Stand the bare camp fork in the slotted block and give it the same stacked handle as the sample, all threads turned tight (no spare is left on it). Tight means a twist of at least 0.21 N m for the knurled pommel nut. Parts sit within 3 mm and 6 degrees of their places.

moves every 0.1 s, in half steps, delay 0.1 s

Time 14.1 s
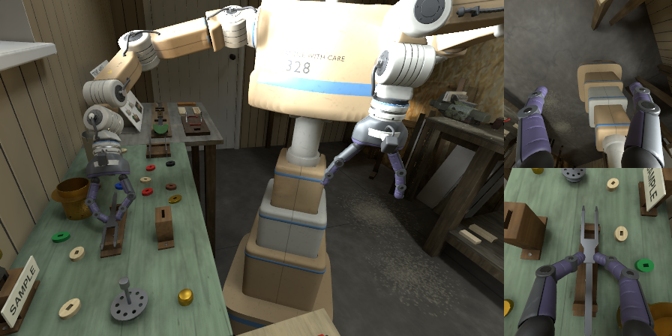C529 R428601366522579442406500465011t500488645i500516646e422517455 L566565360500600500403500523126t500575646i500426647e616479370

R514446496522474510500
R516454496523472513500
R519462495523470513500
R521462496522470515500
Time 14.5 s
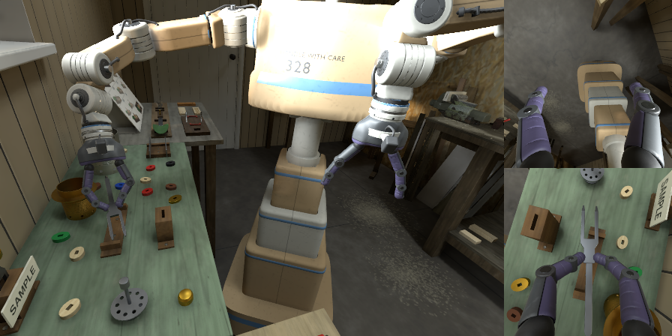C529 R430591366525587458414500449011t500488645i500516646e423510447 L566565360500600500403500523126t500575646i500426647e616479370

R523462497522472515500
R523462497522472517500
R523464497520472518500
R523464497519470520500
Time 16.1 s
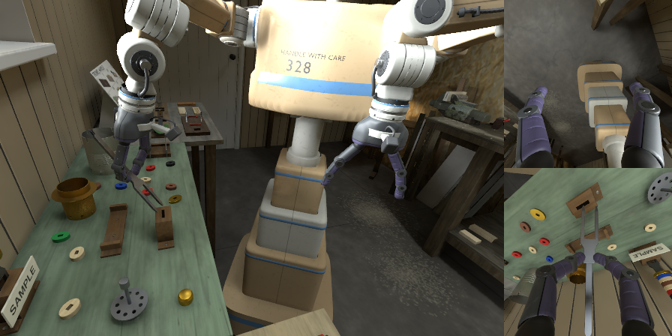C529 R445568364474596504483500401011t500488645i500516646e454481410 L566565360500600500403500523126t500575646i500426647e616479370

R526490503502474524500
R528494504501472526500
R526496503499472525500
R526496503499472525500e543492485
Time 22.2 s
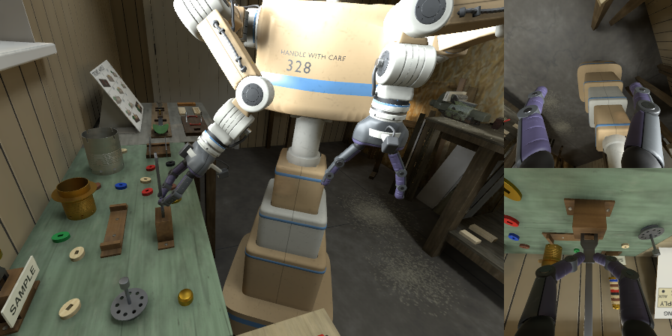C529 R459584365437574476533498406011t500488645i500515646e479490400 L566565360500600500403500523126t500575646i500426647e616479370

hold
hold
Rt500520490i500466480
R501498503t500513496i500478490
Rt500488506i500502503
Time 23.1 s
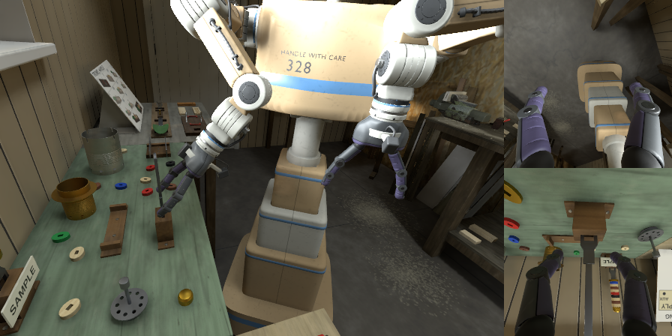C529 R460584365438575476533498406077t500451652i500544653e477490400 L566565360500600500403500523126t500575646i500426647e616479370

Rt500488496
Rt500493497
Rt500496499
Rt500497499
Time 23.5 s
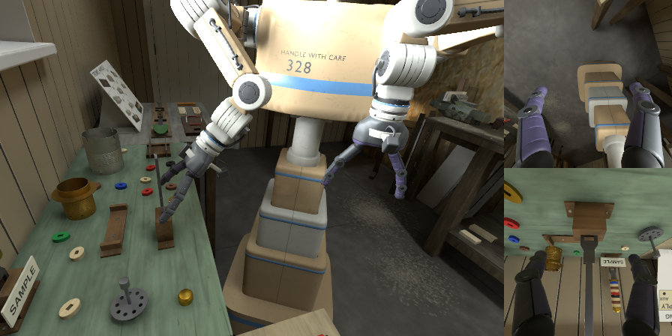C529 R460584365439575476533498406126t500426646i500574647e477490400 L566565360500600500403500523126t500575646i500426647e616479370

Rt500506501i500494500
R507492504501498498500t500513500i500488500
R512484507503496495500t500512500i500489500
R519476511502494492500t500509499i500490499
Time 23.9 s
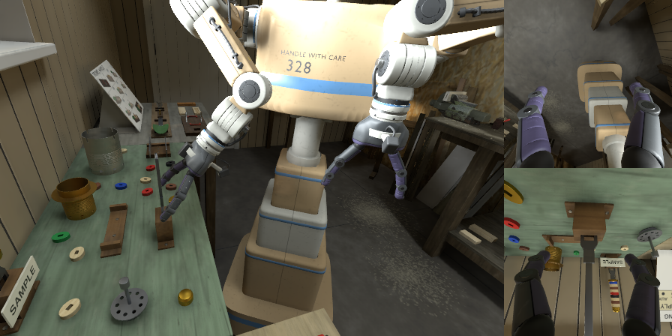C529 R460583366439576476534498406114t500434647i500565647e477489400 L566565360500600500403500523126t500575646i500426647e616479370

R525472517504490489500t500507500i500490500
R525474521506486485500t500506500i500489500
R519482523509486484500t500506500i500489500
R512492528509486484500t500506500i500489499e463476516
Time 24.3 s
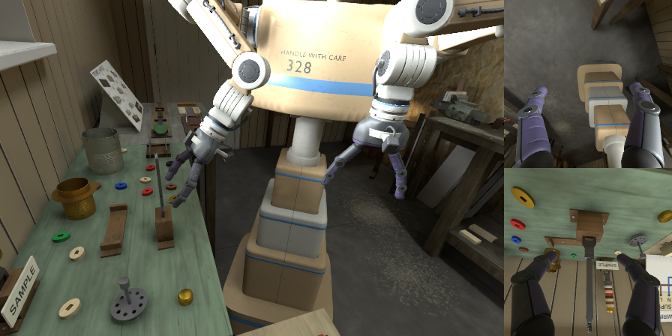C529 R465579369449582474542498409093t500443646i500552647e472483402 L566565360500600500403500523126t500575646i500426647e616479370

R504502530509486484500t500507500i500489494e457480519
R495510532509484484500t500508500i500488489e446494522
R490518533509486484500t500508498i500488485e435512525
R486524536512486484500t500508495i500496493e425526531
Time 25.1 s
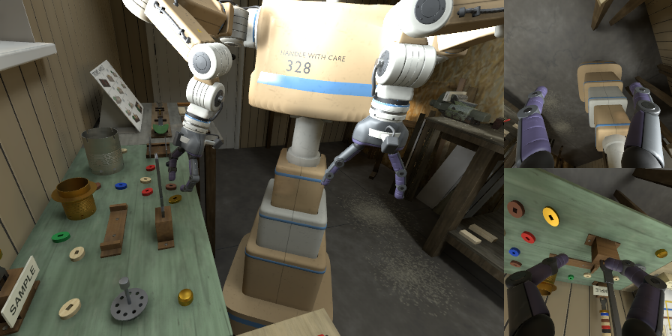C529 R463587382473594479561499420051t500464636i500532631e448485414 L566565360500600500403500523126t500575646i500426647e616479370

R481530537512484486500t500501497e443542548
R484530537512486486500t500503496e451540546
R484532537512486486500t500503499i500498500
R485534535512484486500t500503501i500494498
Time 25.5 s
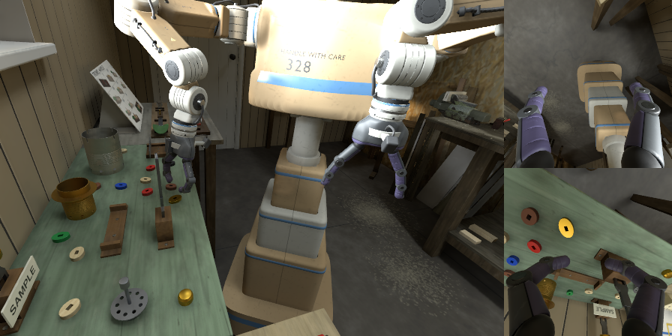C529 R459594390485598485569500427048t500467631i500531630e435493424 L566565360500600500403500523126t500575646i500426647e616479370

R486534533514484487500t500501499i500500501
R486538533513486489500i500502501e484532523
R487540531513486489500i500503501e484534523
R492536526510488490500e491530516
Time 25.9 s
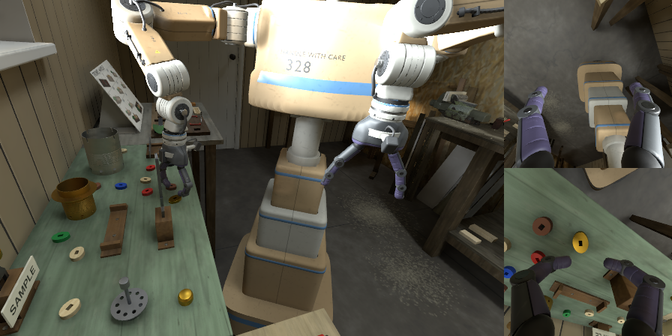C529 R456603397495600494576500435046t500468631i500530631e430498430 L566565360500600500403500523126t500575646i500426647e616479370

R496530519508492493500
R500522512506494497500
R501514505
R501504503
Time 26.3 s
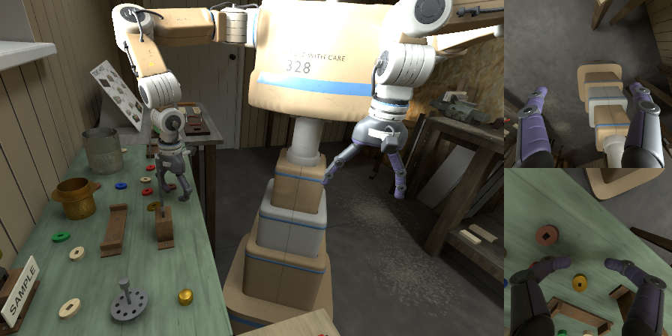C529 R454609400500600500580500440046t500468630i500531631e429503432 L566565360500600500403500523126t500575646i500426647e616479370

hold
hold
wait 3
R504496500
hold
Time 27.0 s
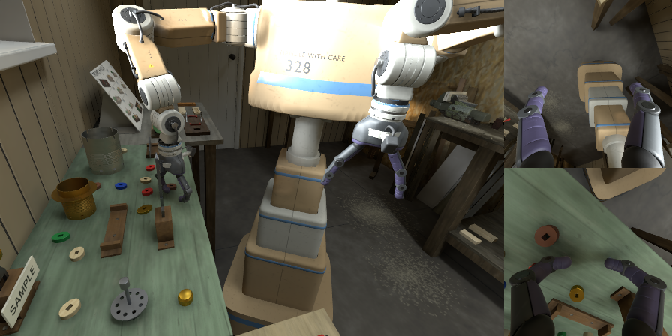C529 R454610400500600500580500440046t500468630i500531631e429504432 L566565360500600500403500523126t500575646i500426647e616479370

hold
hold
R494488494
R481480485497500501500
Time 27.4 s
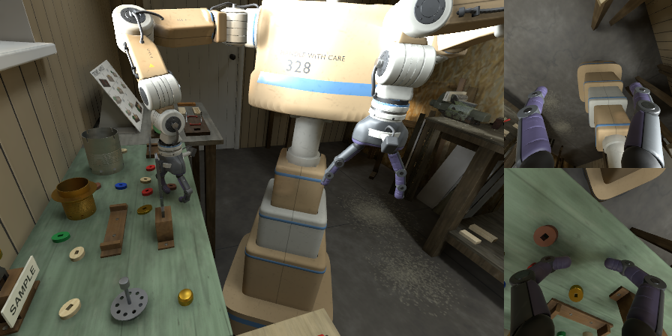C529 R454610400500600500580500440046t500468630i500531631e429504432 L566565360500600500403500523126t500575646i500426647e616479370

R461480468496500502500
R445484455495500504500
R443492451494500506500
R448500454493500505500
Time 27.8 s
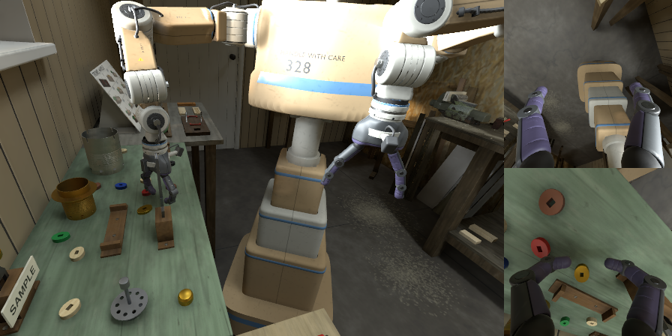C529 R445607392498600497580500440046t500468630i500531631e429502432 L566565360500600500403500523126t500575646i500426647e616479370

R462508469
R481512485
R493508496
hold
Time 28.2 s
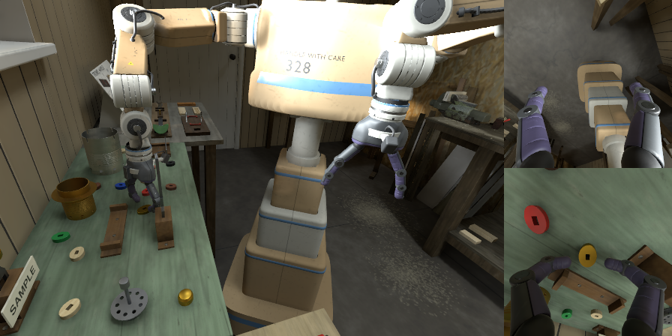C529 R438609386497600495580500440046t500468630i500531631e430503431 L566565360500600500403500523126t500575646i500426647e616479370

R503496502499500502500
R503496502
hold
hold
R503508502t500510500i500488500
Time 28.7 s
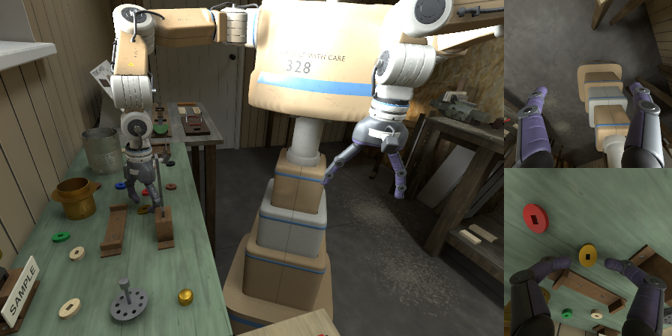C529 R438609386496600495580500440046t500468630i500531631e430504430 L566565360500600500403500523126t500575646i500426647e616479370

R503518502
R503518502t500513500i500488500
R502510501t500509500i500495500
Rt500496499i500499499
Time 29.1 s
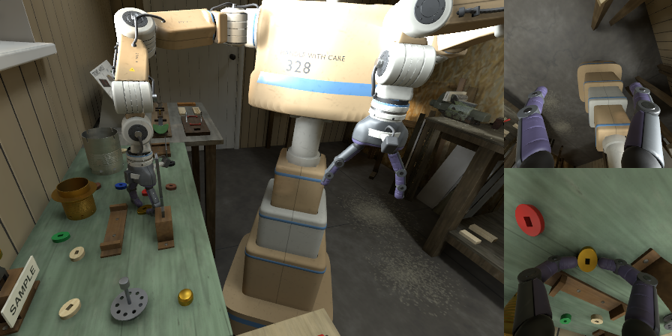C529 R438612386496600495580500440026t500478630i500521631e431506430 L566565360500600500403500523126t500575646i500426647e616479370

R503502502t500497498i500494497
Rt500500497i500490495
Rt500504498i500490496
Rt500505499
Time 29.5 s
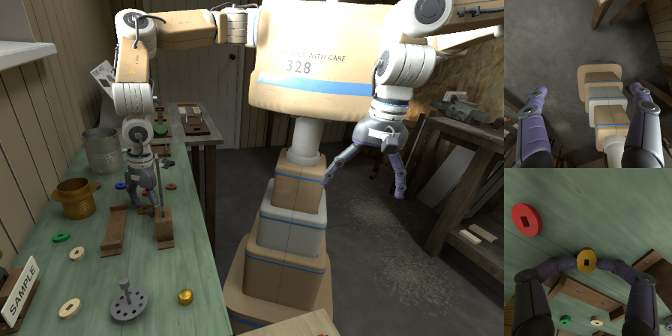C529 R438613385496600495580500440025t500477628i500518629e431506429 L566565360500600500403500523126t500575646i500426647e616479370

Rt500507498i500490497
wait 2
Rt500507498
hold
R503496502
R504482500500494500500
R509462496500486500500
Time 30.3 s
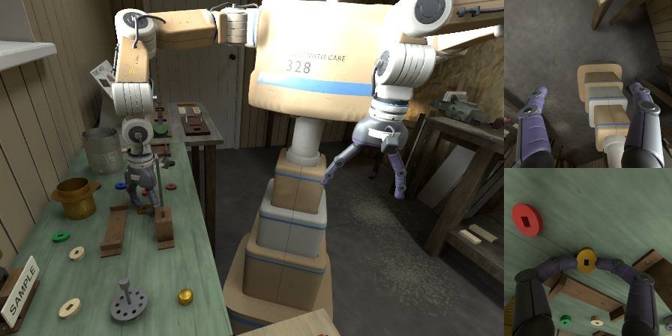C529 R438613386496600494580500440024t500478629i500518630e431506430 L566565360500600500403500523126t500575646i500426647e616479370

R514434492499476502500
R519412488500470500500
R521398484500466500500
R519394483500464500500
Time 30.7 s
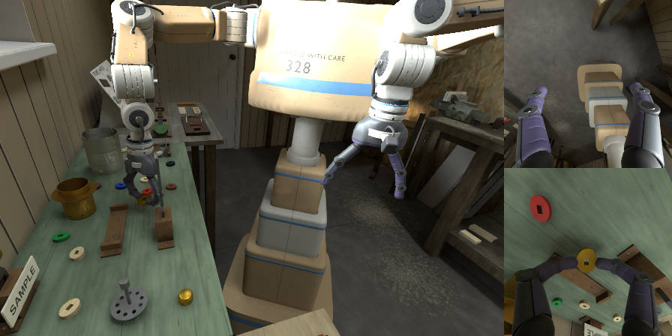C529 R440601384497600493589500454024t500478629i500518630e430499431 L566565360500600500403500523126t500575646i500426647e616479370

R519394483500462500500
R521394484502462501500e514436492
R521394484502464501500
R522396482503464499500
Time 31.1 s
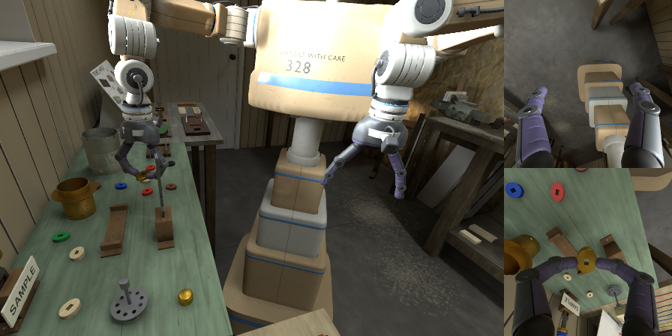C529 R443582380498600492597500476024t500478629i500518630e430486432 L566565360500600500403500523126t500575646i500426647e616479370

R525402480503462499500
R530410476500464500500
R540424466500464500500
R547444458502464501500
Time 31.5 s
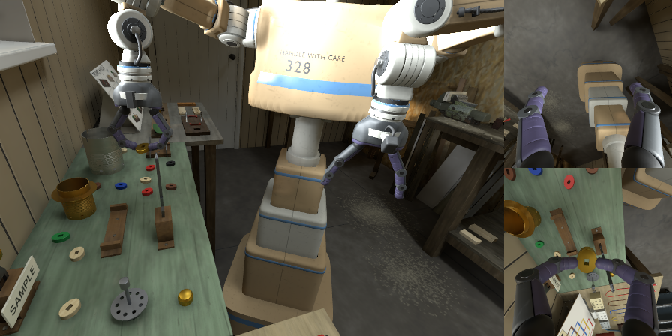C529 R448561376500600493600500503024t500478629i500518630e434475431 L566565360500600500403500523126t500575646i500426647e616479370

R552470454502466501500
R549494454500472500500
R532510472500482500500
R514516492
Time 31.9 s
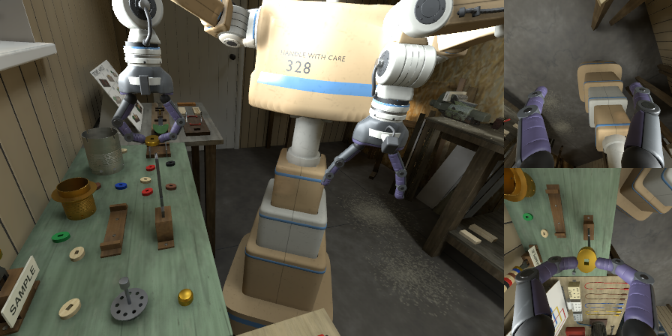C529 R458553366502600494596500530024t500478629i500518630e444471422 L566565360500600500403500523126t500575646i500426647e616479370

hold
hold
hold
R503498502
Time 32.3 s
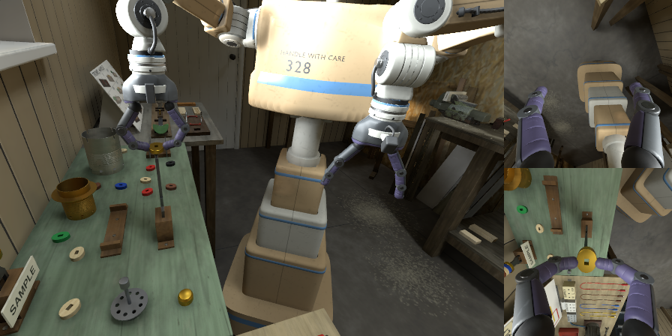C529 R460555364502600494595500532024t500478629i500518630e445472420 L566565360500600500403500523126t500575646i500426647e616479370

hold
hold
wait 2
Rt500506498i500489495
R502496504
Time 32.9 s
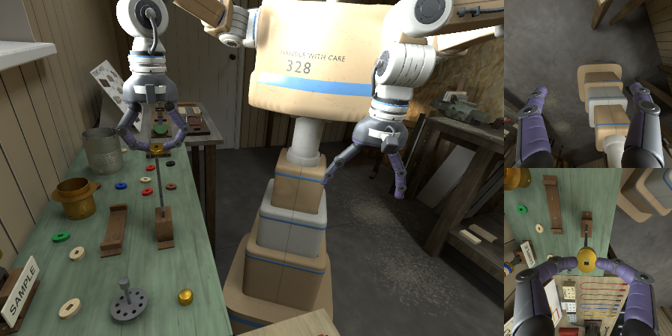C529 R460555364502600494595500532024t500478629i500518630e445472420 L566565360500600500403500523126t500575646i500426647e616479370

hold
hold
R500502504
R497508505
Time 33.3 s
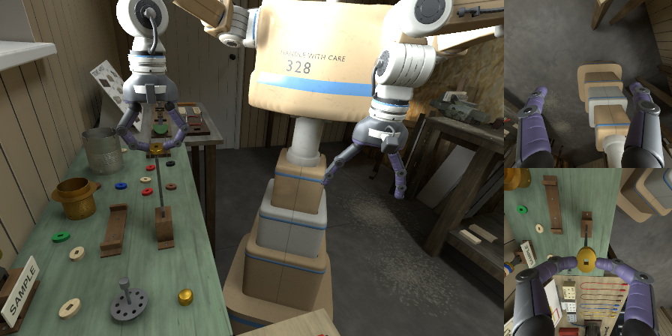C529 R460555364502600494595500532024t500477630i500517630e445472420 L566565360500600500403500523126t500575646i500426647e616479370

R498514503
R501514503
hold
hold
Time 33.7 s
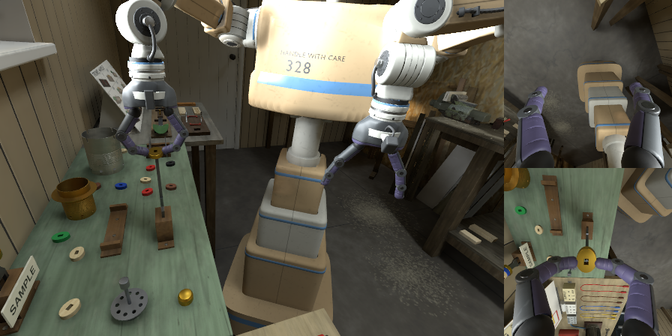C529 R459558365502600494595500532024t500477630i500517630e444474420 L566565360500600500403500523126t500575646i500426647e616479370

hold
R503506502498498499500
R502516501497498498500
R501528503486500497500
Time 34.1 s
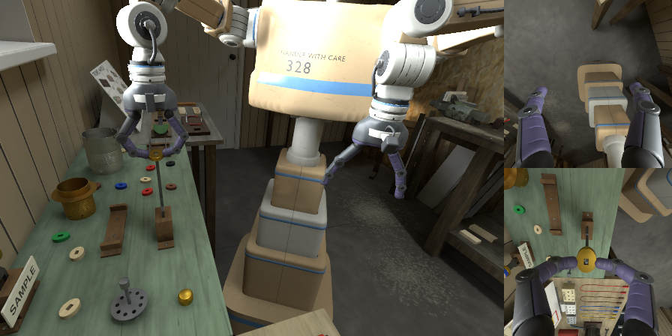C529 R459560364503600493594500533024t500477630i500517630e444475420 L566565360500600500403500523126t500575646i500426647e616479370

R501532503476500493500e455526534
R502536504469500489500e449530545
R502536504468500488500e448538551
R502540504469500489500
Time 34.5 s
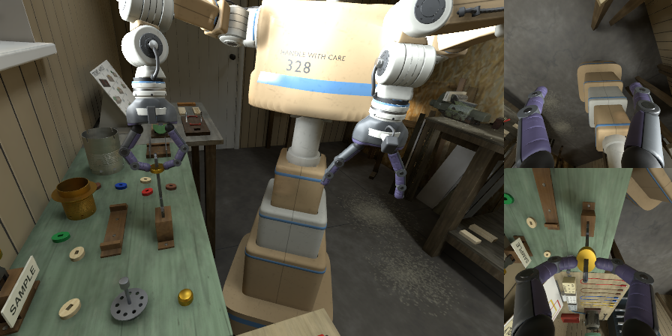C529 R459567364508597476594500533024t500477630i500517630e435480427 L566565360500600500403500523126t500575646i500426647e616479370

R502544501473500491500
R502550501482500495500
R502552501
R503540502
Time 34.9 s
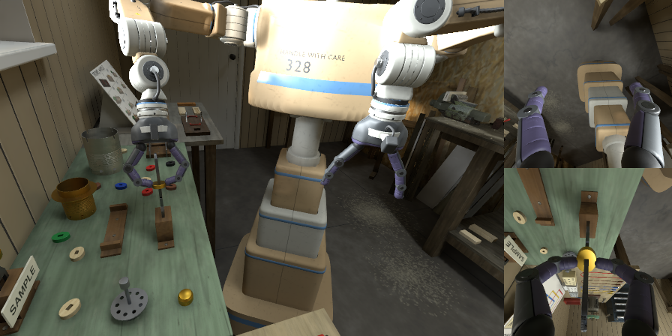C529 R459578364513592462594500533024t500477630i500517630e428489435 L566565360500600500403500523126t500575646i500426647e616479370

R503526502
R502510504
R501502503
hold
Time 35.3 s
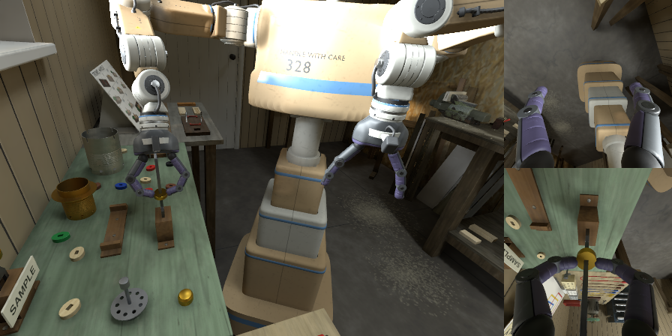C529 R459583364513591461594500533024t500477630i500517630e428493434 L566565360500600500403500523126t500575646i500426647e616479370

hold
Rt500505498i500492497
R503498502502500501500t500502499i500497499
Rt500499500i500501500
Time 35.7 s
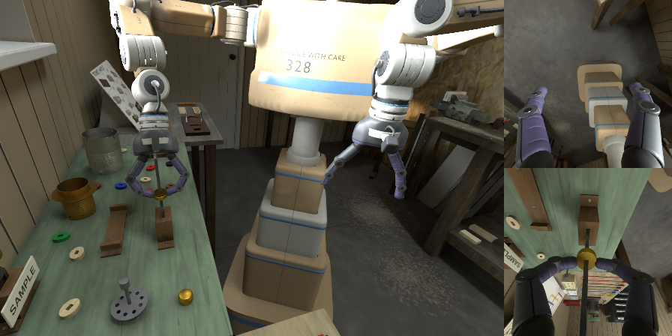C529 R459583364513591462594500533024t500477630i500517630e428493434 L566565360500600500403500523126t500575646i500426647e616479370

R502494501502500501500t500497500i500503500
R502478501500496500500t500495501i500505500
R503456502498488499500t500490501i500512500
R503428502500480500500t500495500i500510500
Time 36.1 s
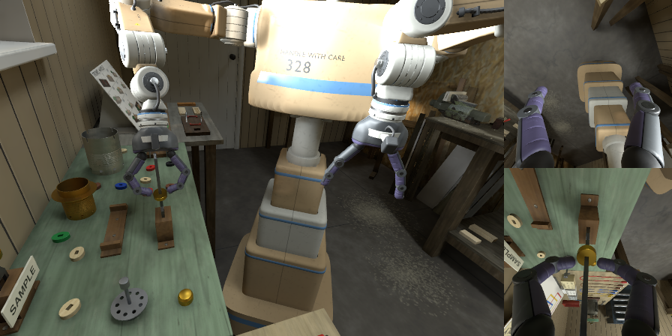C529 R459581364514592463594500535032t500473630i500522630e428492434 L566565360500600500403500523126t500575646i500426647e616479370

R503406502502474501500i500506500
R501396503502470501500t500502499e504446509
R499402506502468501500e510442506
R487430518503466502500t500501500e504464509
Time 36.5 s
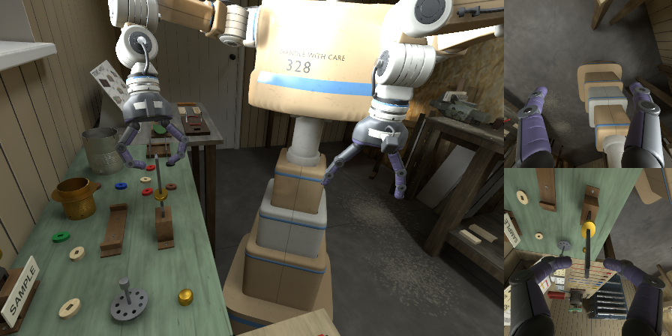C529 R459562364520592466585501552044t500469630i500529631e427483437 L566565360500600500403500523126t500575646i500426647e616479370

R472466532505464503500e498484512
R456512544507464504500e492502514
R444544553506464506500e488514516
R441560558506464506500e486528517
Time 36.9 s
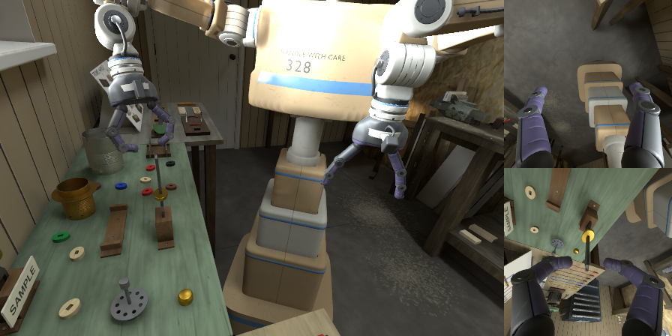C529 R452559371526593475569500573043t500470630i500529631e426479441 L566565360500600500403500523126t500575646i500426647e616479370

R438564564505464507500e485536519
R440564565503464506500e487542515
R439564566503462506500e488540514
R441562563502464508500e492532509
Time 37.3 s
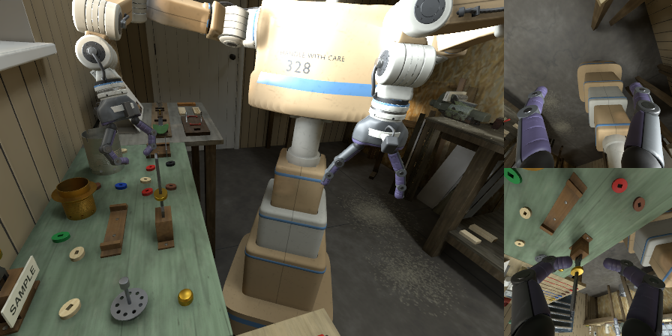C529 R438573384528595485547500588043t500470630i500529631e422486447 L566565360500600500403500523126t500575646i500426647e616479370

R439564562502464508500e495532504
R438564564502462508500e496536502
R439564562501462510500e496536500
R441566563501464510500e500536500
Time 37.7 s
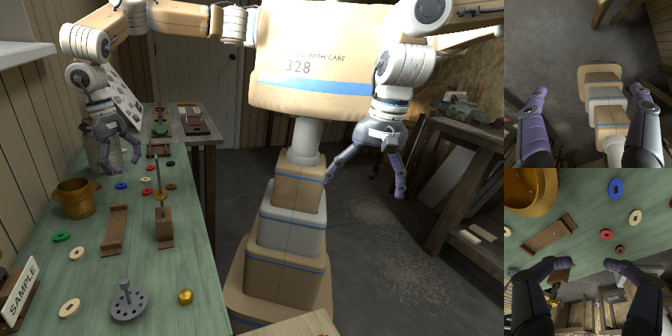C529 R425587398526596494521500598043t500470630i500529631e421493449 L566565360500600500403500523126t500575646i500426647e616479370

R442568561499464509500
R450568552499468509500
R460566542500474507500e509544484
R475552527500482504500
